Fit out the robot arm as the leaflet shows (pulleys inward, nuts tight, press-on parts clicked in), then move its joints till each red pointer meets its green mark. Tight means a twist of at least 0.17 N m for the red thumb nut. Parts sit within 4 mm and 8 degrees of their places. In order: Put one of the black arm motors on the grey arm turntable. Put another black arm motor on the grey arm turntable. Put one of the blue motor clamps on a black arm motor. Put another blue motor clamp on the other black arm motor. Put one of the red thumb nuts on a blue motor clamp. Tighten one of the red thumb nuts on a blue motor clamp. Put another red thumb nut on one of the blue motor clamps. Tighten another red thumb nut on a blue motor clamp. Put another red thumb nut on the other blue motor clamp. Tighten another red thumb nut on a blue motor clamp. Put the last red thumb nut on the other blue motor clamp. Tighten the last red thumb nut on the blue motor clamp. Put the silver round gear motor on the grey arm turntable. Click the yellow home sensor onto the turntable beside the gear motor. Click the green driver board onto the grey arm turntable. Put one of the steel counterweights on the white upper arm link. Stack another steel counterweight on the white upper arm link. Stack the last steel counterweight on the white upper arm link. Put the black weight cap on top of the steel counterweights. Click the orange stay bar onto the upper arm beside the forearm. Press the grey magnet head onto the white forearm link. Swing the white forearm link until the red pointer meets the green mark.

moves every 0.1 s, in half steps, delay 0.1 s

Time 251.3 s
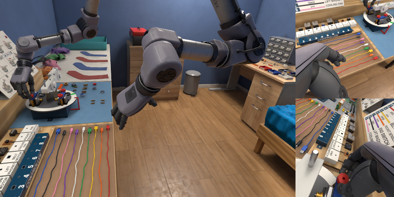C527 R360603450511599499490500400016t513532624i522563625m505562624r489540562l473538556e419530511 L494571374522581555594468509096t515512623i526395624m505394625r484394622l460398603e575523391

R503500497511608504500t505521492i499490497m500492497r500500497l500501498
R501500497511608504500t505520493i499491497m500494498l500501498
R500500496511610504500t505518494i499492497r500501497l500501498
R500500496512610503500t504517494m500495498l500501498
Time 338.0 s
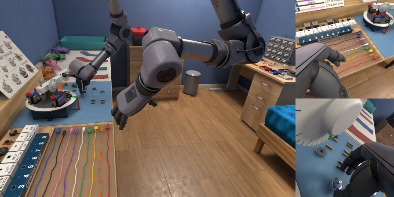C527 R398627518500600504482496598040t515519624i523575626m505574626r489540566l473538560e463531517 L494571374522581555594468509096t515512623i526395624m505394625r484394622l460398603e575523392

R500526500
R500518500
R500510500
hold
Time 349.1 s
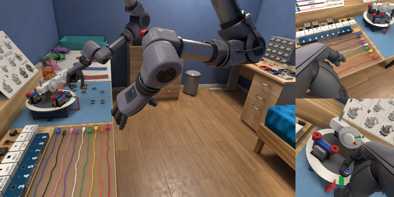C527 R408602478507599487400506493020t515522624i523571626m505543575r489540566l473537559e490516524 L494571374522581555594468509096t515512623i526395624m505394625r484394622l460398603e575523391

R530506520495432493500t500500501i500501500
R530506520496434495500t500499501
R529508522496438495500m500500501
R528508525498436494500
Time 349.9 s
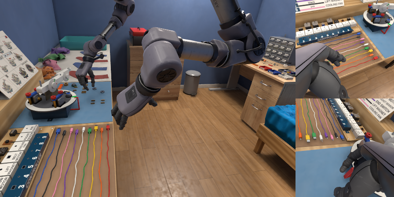C527 R422606489522598499452510413019t515523625i523570626m505543575r489540566l473537559e466501550 L494571374522581555594468509096t515512623i526395624m505394625r484394622l460398603e575523392

R534510544500428491500
R535510546501428493500
R535512550501426493500
R534512553503426492500
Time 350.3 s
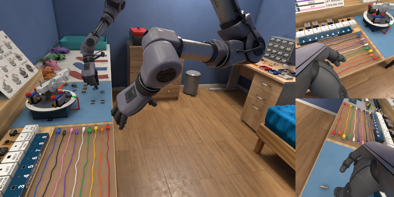C527 R429607497523597511498511401019t515523625i523570626m505543575r489540566l473537559e452497554 L494571374522581555594468509096t515512623i526395624m505394625r484394622l460398603e575523392

R532512558504426494500
R534512564505426496500
R533512566505428496500
R532514569505426496500
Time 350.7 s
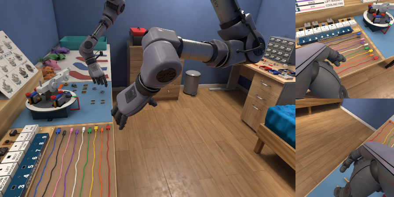C527 R437611512514596525557513419019t515523625i523570626m505543575r489540566l473537559e452500552 L494571374522581555594468509096t515512623i526395624m505394625r484394622l460398603e575523392

R529514572507426495500
R529512577507426497500
R529512583506426499500
R529514588506426499500
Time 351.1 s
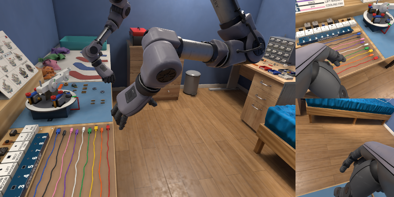C527 R442613526502595532589513456019t515523625i523570626m505543575r489540566l473537559e460504549 L494571374522581555594468509096t515512623i526395624m505394625r484394622l460398603e575523392

R526514591506426499500
R523512593506426499500
R523512599506426499500
R519514599504426500500
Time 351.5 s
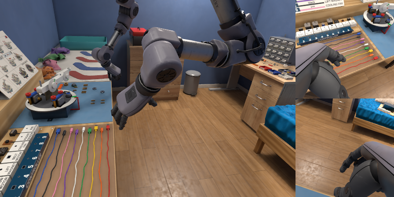C527 R447616546484594531599514510019t515523625i523570626m505543575r489540566l473537559e472504545 L494571374522581555594468509096t515512623i526395624m505394625r484394622l460398603e575523392

R515514605504424500500
R510514604504426500500
R503516603504426500500
R499516598504426500500
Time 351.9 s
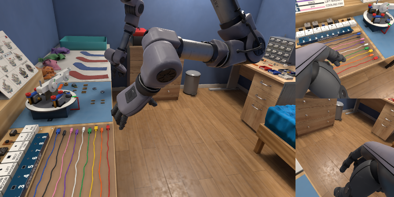C527 R449620570469593518574513566019t515523625i523570626m505543575r489540566l473537559e480501544 L494571374522581555594468509096t515512623i526395624m505394625r484394622l460398603e575523392

R493516586506428498500
R491516574506432498500
R488514553504444500500
R489512535504454498500
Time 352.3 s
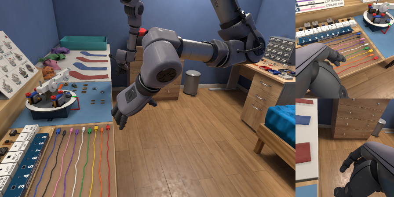C527 R447624587464593503532509594019t515523625i523570626m505543575r489540566l473537559e480503543 L494571374522581555594468509096t515512623i526395624m505394625r484394622l460398603e575523392

R491512526504462498500
R493510518502468499500
R493508514502472499500
R492506512502474499500
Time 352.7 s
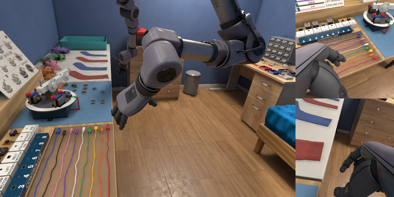C527 R445626592465594496504506600019t515523625i523570626m505543575r489540566l473537559e473507543 L494571374522581555594468509096t515512623i526395624m505394625r484394622l460398603e575523392

R494506507501480497500
hold
hold
hold
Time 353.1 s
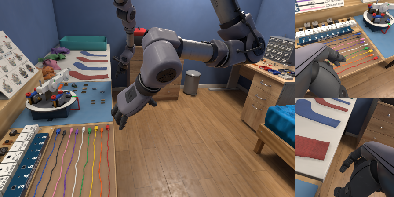C527 R444627593466594493493505600019t515523625i523570626m505543575r489540566l473537559e468509543 L494571374522581555594468509096t515512623i526395624m505394625r484394622l460398603e575523392

hold
B503498500
B513493500
R496500500 B526485499
B538479498
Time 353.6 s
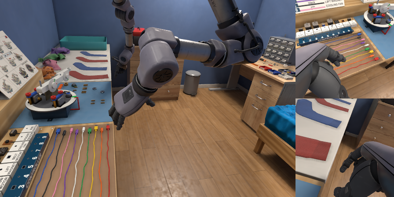C527 R441627593467594493493505600019t515523625i523570626m505543575r489540566l473537559e466509543 L490571373522581555594468509096t515512623i526395624m505394625r484394622l460398603e572523391

B546474498
B548473498
B546474498
B541477498
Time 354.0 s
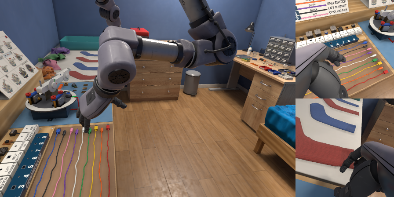C527 R418627588466594493494505600019t515523625i523570626m505543575r489540566l473537559e445509538 L467571369523581554594468509096t515512623i526395624m505394625r484394622l460398603e551523386

B530483499
B518490500
hold
B500500500
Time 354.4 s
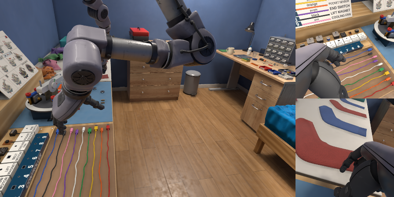C527 R405627586466594493494505600019t515523625i523570626m505543575r489540566l473537559e430509535 L453571366523581554594468508096t515512623i526395624m505394625r484394622l460398603e535523383

B500500499
B502499499
B503498500
B504497500
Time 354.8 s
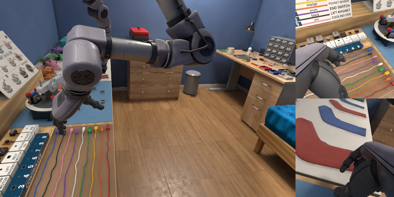C527 R405627586466594493494505600019t515523625i523570626m505543575r489540566l473537559e430509535 L453571366523581554594468508096t515512623i526395624m505394625r484394622l460398603e535523383

B505497500
B506497500
B506497500
B506496500
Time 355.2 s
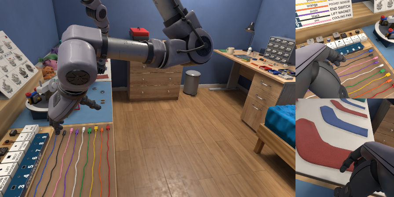C527 R403627585466594493494505600019t515523625i523570626m505543575r489540566l473537559e427509535 L451571365523581554594468508096t515512623i526395624m505394625r484394622l460398603e532523382

B507496500
B508496500
B508496499
B508495499
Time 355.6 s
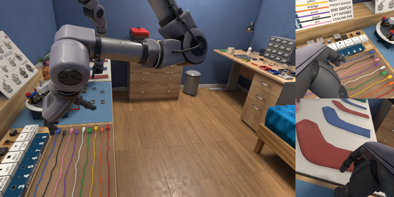C527 R399627584466594493494505600019t515523625i523570626m505543575r489540566l473537559e424509534 L447571365523581554594468508096t515512623i526395624m505394625r484394622l460398603e529523381

B509495500
B509495500
B509495500
B509495499
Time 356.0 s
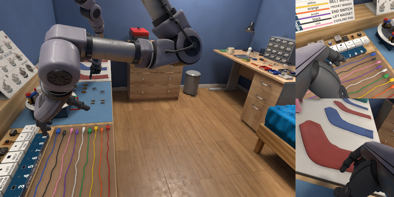C527 R396627584466594493494505600019t515523625i523570626m505543575r489540566l473537559e420509533 L443571364523581554594468508096t515512623i526395624m505394625r484394622l460398603e525523380

B510495499
B510495500
B509495500
B508495500
